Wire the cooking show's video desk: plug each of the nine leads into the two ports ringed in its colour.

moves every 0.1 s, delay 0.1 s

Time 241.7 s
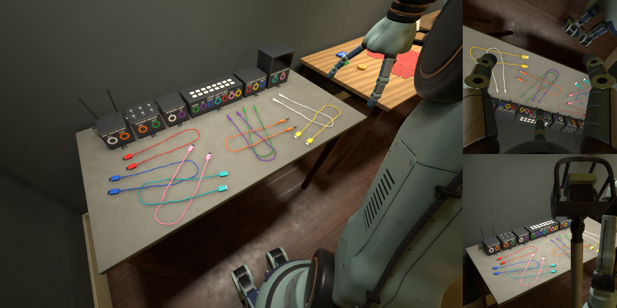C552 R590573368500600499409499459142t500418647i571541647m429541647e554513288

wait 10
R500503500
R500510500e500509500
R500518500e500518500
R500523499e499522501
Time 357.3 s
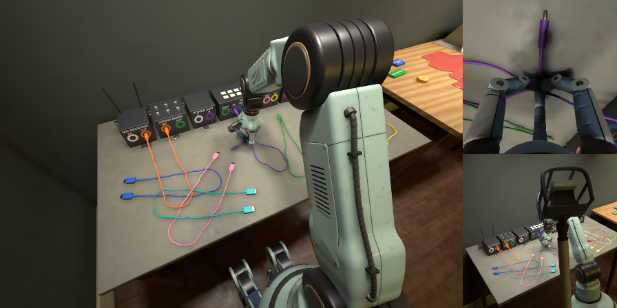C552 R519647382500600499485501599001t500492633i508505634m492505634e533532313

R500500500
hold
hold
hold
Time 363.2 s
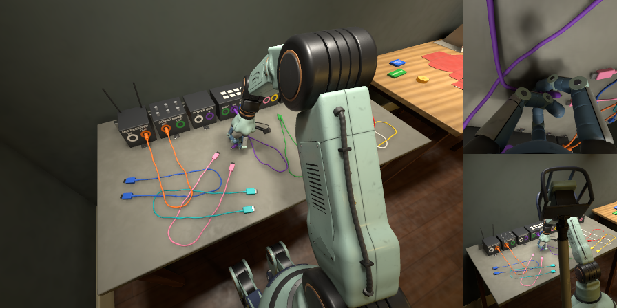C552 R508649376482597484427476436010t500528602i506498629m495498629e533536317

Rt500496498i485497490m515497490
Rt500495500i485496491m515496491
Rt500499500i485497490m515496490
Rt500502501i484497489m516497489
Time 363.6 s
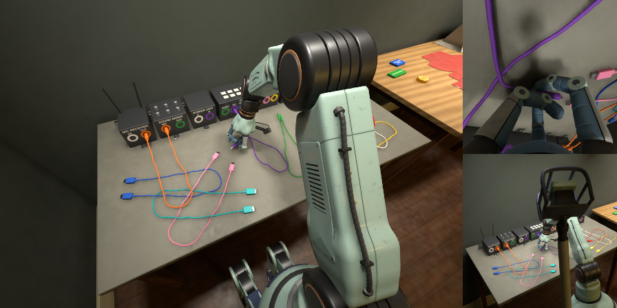C552 R508649376482597484427476436008t500525599i505497630m495497629e533536317

Rt500504501i484497488m516497488
Rt500503503i483497488
Rt500502502m517497488
Ri483498487
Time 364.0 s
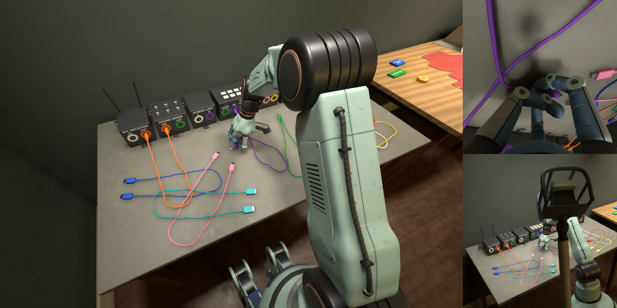C552 R508649376482597484427476436011t500528601i505495630m495495630e533536317

Ri483498487
Rm517498487
Rt500498502i486499490m514499490
Rt500473524i509510503m492511503
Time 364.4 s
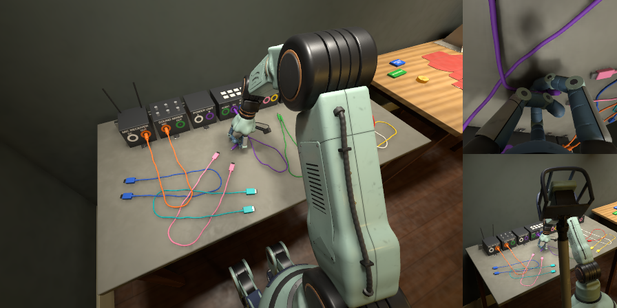C552 R508649376482597484427476436013t500529603i505495630m495495630e533536317

Rt500457529i513512503m488514503
Rt500458525i513512502m487513502
Rt500464516i510510501m490510501
Rt500471509i503507500m497505500
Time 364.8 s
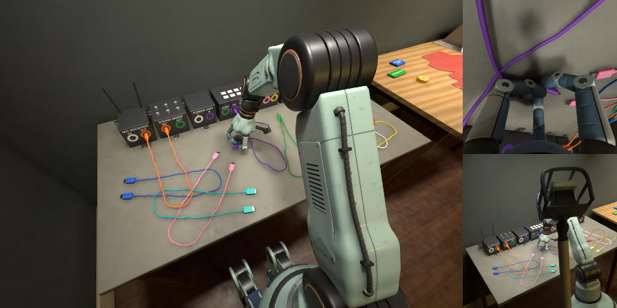C552 R508649376482597484427476436006t500497626i515504633m486506633e533536317

Rt500474508i500504500m500502500
R501501501t500478508i498501500
R501497501t500482508m501499500
R499489503499498501500t500488507
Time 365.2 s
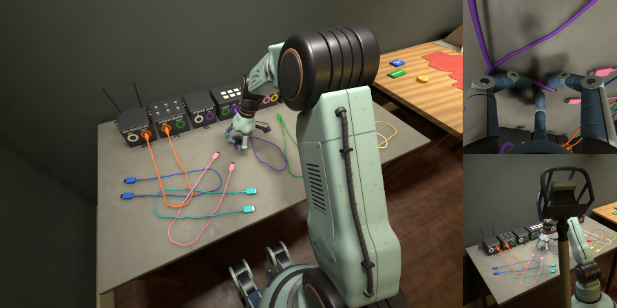C552 R508648376482597484427476436027t500476630i518510633m483510633e533535317

R496478507499497501500t500493505i499500500
R495474508500496500500t500501502
R495478506500496500500t500512498
R496487504t500515496
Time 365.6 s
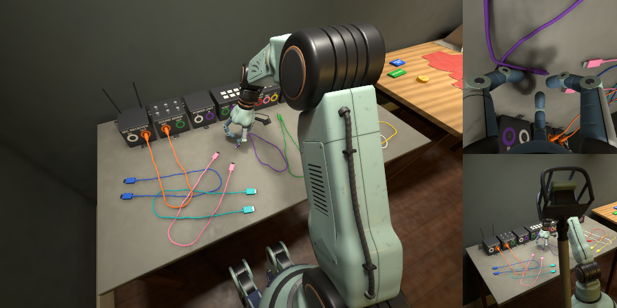C552 R507640379483597483430476433033t500465637i517510633m484510633e533534315

Rt500513496
hold
hold
Rt500501500
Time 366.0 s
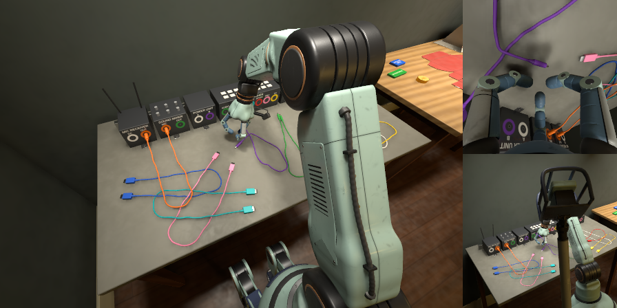C552 R506636380483597483431476432023t500480633i517510633m484510633e533534315

Rt500514505
Rt500519499
Rt500524489
R500499500t500526481
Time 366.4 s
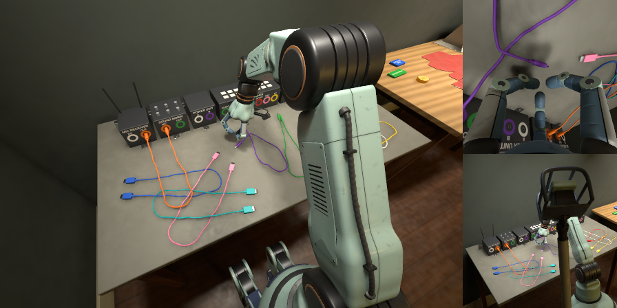C552 R506636380483597483431476432013t500494635i517510633m484510633e533534315

Rt500524479
R500500500t500520479
Rt500514483
hold
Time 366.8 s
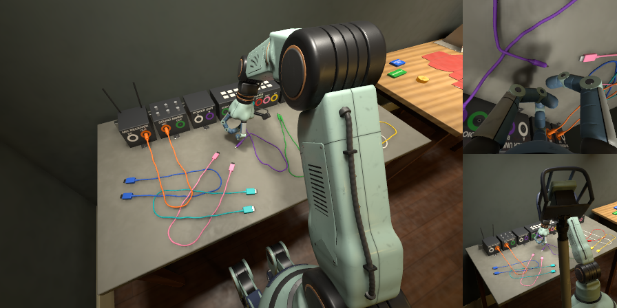C552 R506636380483597483431476432024t500523610i517510633m484510633e533534315

hold
R506507502500497500500
R511515504500494500500
R515522505500493500500
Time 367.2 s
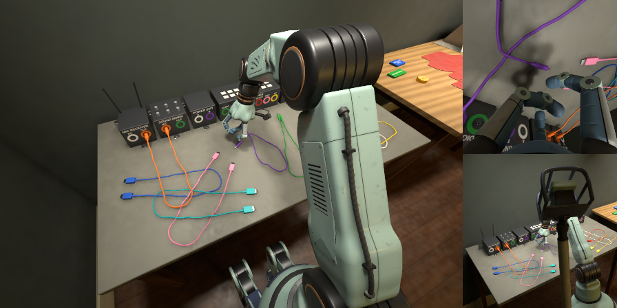C552 R508638380483597482433475430028t500528602i516510633m484510633e533534316

R515527505500493500500
R510524503500495500500
R504516501
R501508500
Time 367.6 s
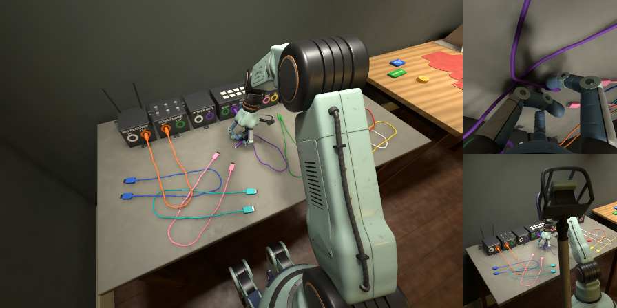C552 R513648381484597480439475425028t500528602i516510633m484510633e534540321

hold
Rt500500499
hold
Ri491494502m509494502
Rt500500501i489494500m511494500
Ri487492495m513492495
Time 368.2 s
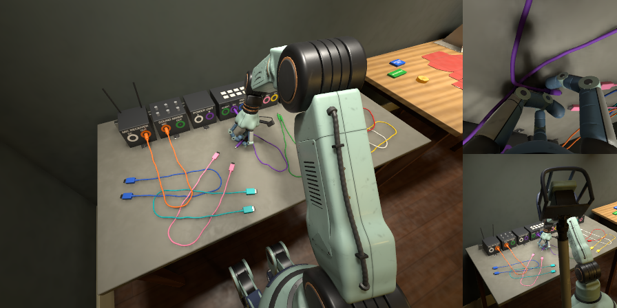C552 R513649382485597481439475425023t500528601i513508634m487508634e534540322

Ri485491489m515491489
Ri485491485m515491485
Ri484493485m516494485
Ri485495487m516496487
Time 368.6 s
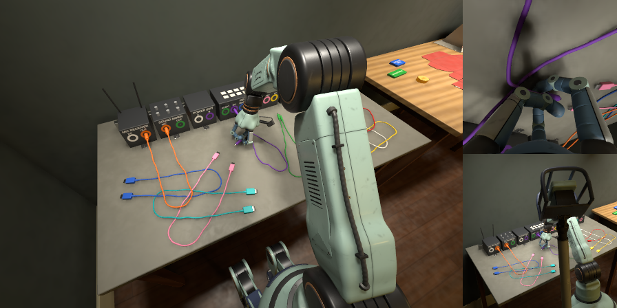C552 R513650382485597481439475425010t500528603i505499629m495498629e534540321

Rt500500499i485496490m515497490
Rt500498496i485497491m515497491
Rt500499496
Rt500500499i484497489m516498489
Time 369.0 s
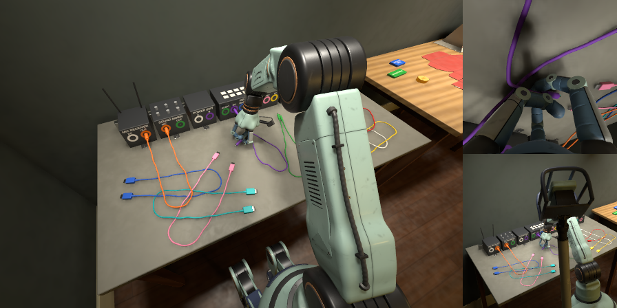C552 R513650382485597481439475425011t500527600i505497629m495496629e534540321

Rt500501502m516498489
Rt500501503
Ri483497488m517498488
Rt500489515i498504500m502505500
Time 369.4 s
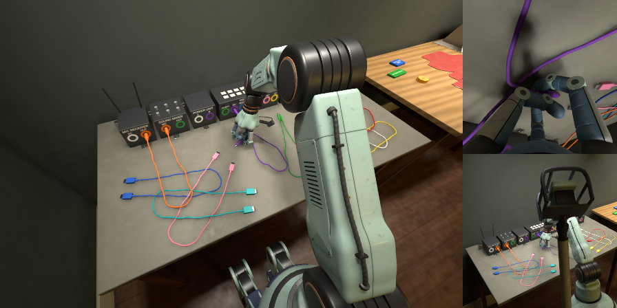C552 R513650382485597481439475425012t500528601i505496630m495495630e534540321

R500499500t500463529i511513503m488513503
R500498500t500458528
Rt500459522i512511501m487511501
Rt500469510i506507500m494508500
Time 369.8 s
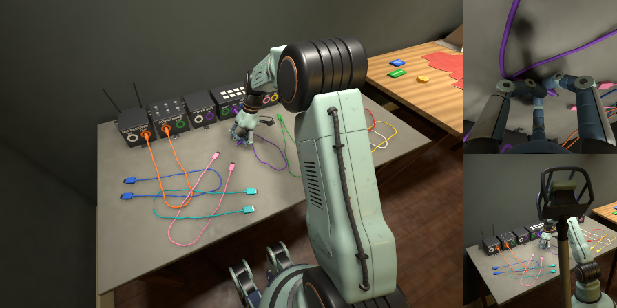C552 R513649382485597481439475425006t500497626i514506633m486506632e534540321

R500502500t500472508i502503500m498503500
R500503500t500476507i500501500m501501500
R500499500t500481507
R499494501t500487507
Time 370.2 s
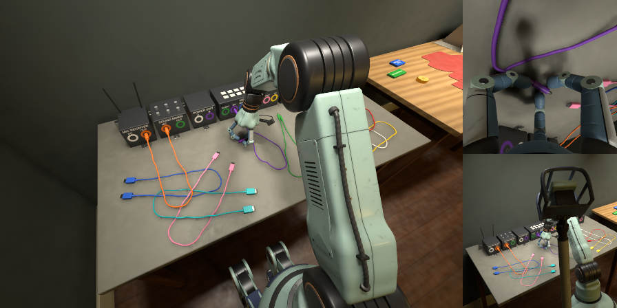C552 R513647382485597481439476425028t500474630i517510633m483510632e534539321

R495485502t500493506
R490476503t500500504
R489476502t500508500
R491483502t500514497
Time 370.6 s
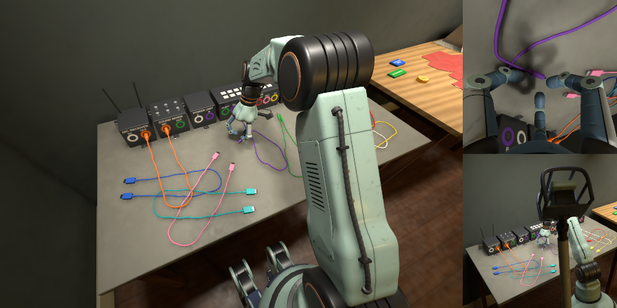C552 R509639382485597481439476425032t500467637i517510633m483509632e534537318

R495491501t500513496
hold
Rt500504498
Rt500502499
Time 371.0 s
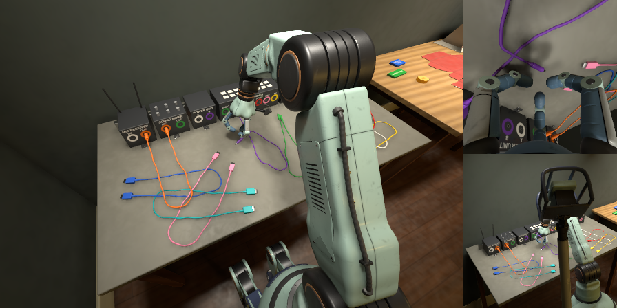C552 R508636383485597481439475425023t500480633i517510633m483509632e533537318

Rt500506503
Rt500515504
Rt500521496
Rt500526483
Rt500525480
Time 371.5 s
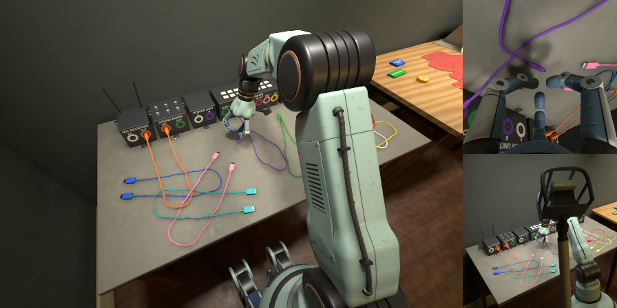C552 R508636383485597481439475425012t500497633i517510633m483509632e533537318

Rt500523478
Rt500519480
hold
hold
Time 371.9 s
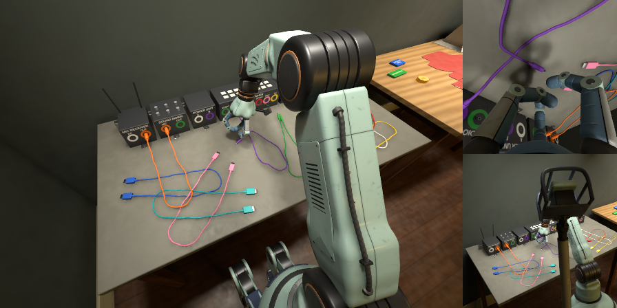C552 R508636383485597481439475425025t500523610i517510633m483509632e533537318

hold
R506505503500504500500
R512511505500508500500
R515517506500510500500
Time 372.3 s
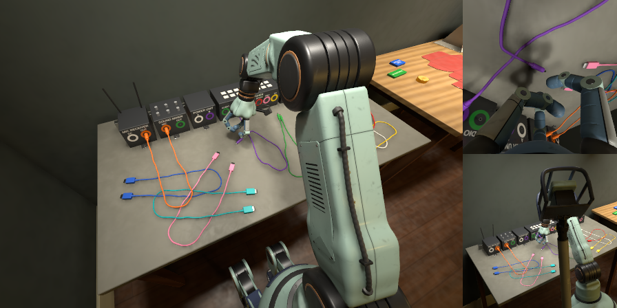C552 R510638384484597481436475427029t500529602i517510633m483509632e534537319

R515522506500510499500
R510520504500506499500
R504514502
R500507500
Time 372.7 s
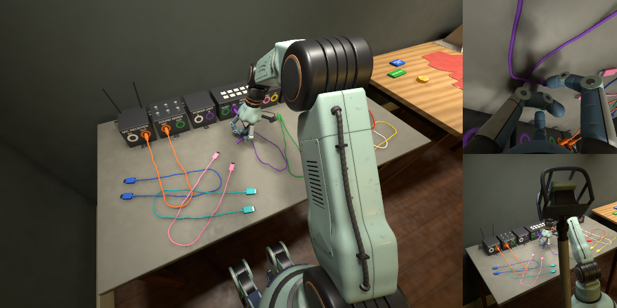C552 R514645385483597483428476435029t500528602i517510633m483509632e536540321

Rt500500499
hold
R500500500
Rt500500501i491494502m510495502
Ri489494500m511494500
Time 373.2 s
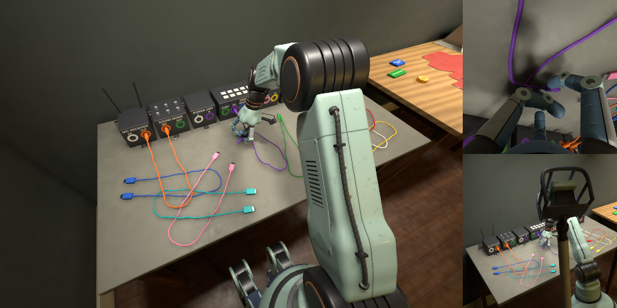C552 R515647386483597483428476435029t500529601i517510633m483509632e536541322

Ri487492495m513493495
Ri485492490m514492490
Ri484492487m515492487
Ri484494485m516494485
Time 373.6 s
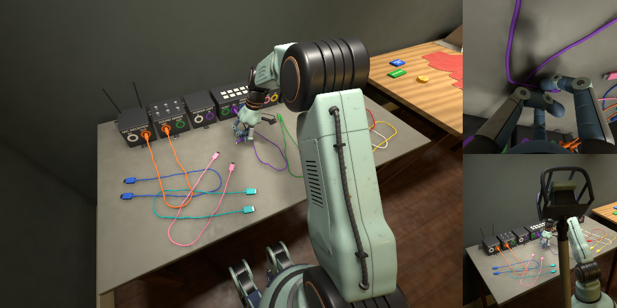C552 R515647386483597483428476435015t500529602i509503632m492503632e536541322

Ri483497485m517497485
Rt500500499
Ri483500488m517500488
hold
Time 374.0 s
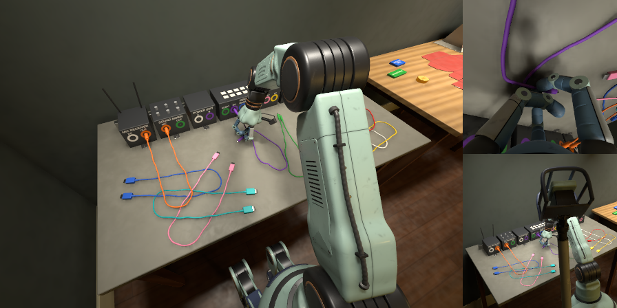C552 R515647386483597483428476435013t500529602i508499629m492498629e536541322

hold
R500495500
R500489500
R500477500
R500466500500501500500
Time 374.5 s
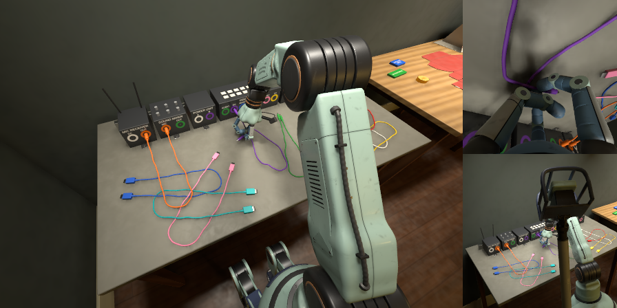C552 R515645386483597483428476435013t500529601i508499629m492499629e536540321

R498459500500506501500
R494459499499511501500
R490472499499520501500
R486488499499528501500
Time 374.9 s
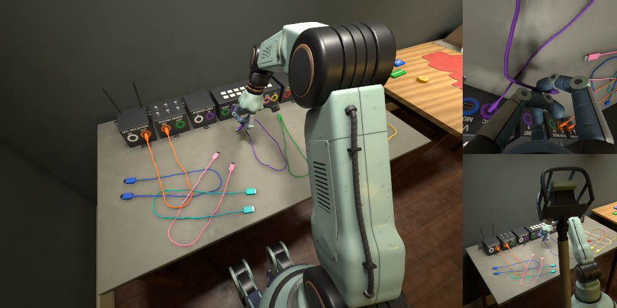C552 R513628386481597485423475441013t500528602i508499629m492499629e537533315

R484497499499533501500
R483500498500535502500
R483500498500536502500
R483500498500537502500
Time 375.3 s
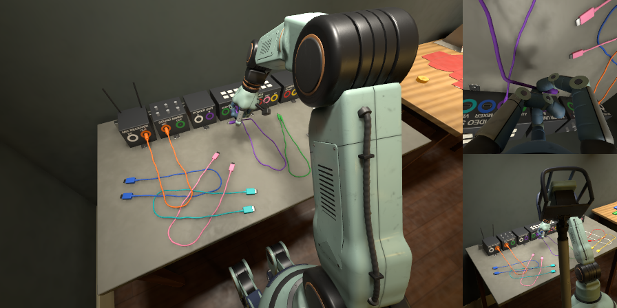C552 R506625385474597495405474483013t500529601i508499629m492499629e536529310

R483500499500536502500
R482500499500536502500
R482500498501536501500
R482500498501537501500
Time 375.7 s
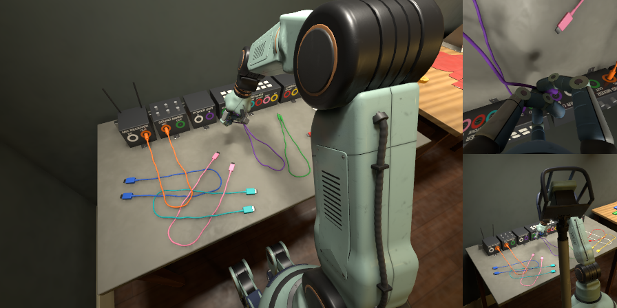C552 R499626385473596510411472535013t500528602i508499629m492499629e534524304

R482500498501536502500
R483501500501534502500
R483508505501529501500
R484517510501522500500
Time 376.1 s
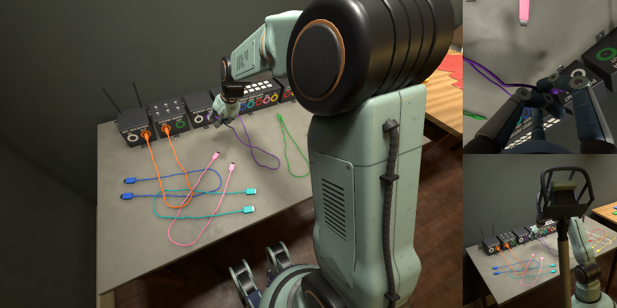C552 R491626385481595524441470575013t500529601i508499629m492499629e531522299

R486525515501513500500
R490528517500505501500
R493522516
R495513513
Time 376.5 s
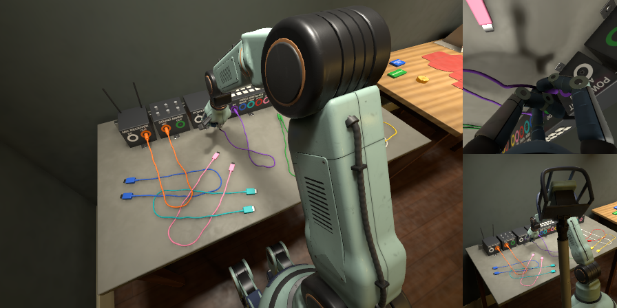C552 R485635391487595528459469586013t500529601i508499629m492499629e525529306

R497505507
hold
hold
hold
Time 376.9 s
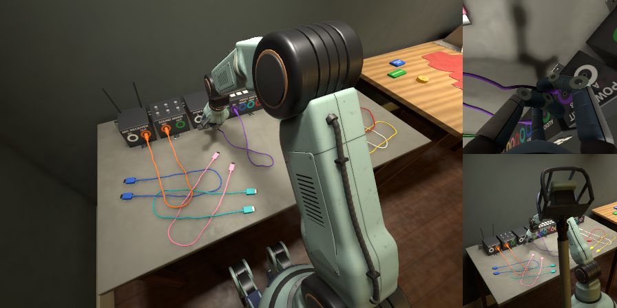C552 R484639395487595528459469586013t500528602i508499629m492499629e524532310

hold
R499500503498503499500
R498500505497505498500
R498500504
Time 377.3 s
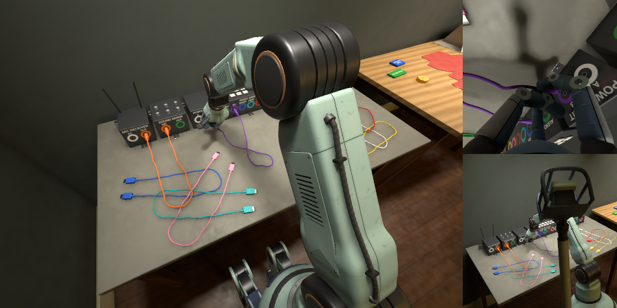C552 R484639395488596527461471587013t500529601i508499629m492499629e523533311

R499500502
hold
hold
R496498502499501500500
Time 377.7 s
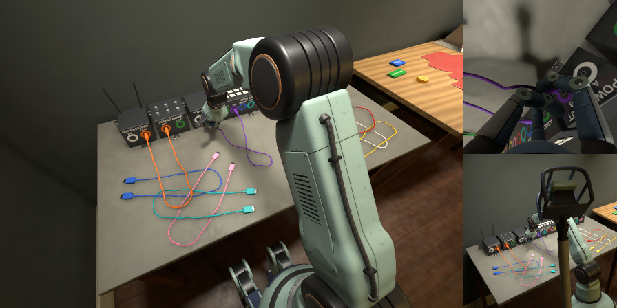C552 R483639396489596526462472588013t500528602i508499629m492499629e522534312

R494496503
R496499505
R500502505
R502503505
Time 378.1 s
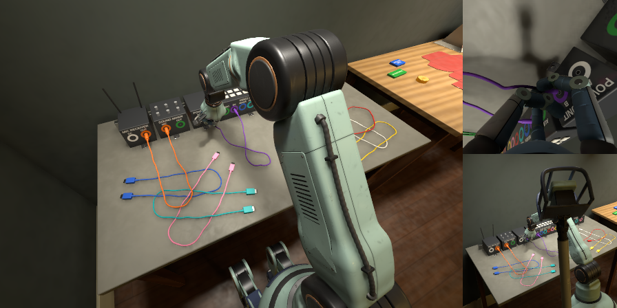C552 R482638398490596525463473589013t500529601i508499629m492499629e522535312

R501503505
R499502504
R497499504
hold
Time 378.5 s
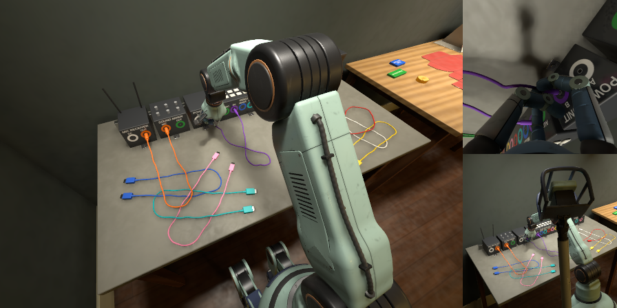C552 R482639399490596525463473589013t500529601i508499629m492498629e521537314

hold
hold
R499500503502500501500
R498500504504500502500
